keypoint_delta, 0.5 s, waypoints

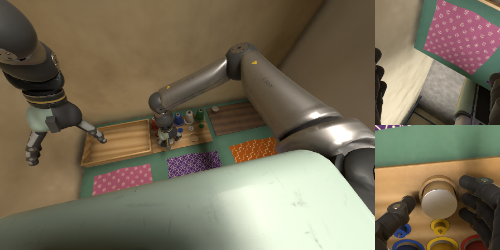R -96 649 275, -1 100 0, -98 -1 -20, 56, tips 0 -36 145, 23 34 147, 0 37 146, -23 34 147. L -336 346 129, -22 91 -36, 82 37 43, 126, tips 0 76 145, 23 -74 147, 0 -74 147, -23 -74 147. Base. Head -12 60. Camera 1494, 0 87 50, 100 0 0

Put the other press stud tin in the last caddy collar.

R509468503504499502495499500t500498500i500502500m500500500r500502500
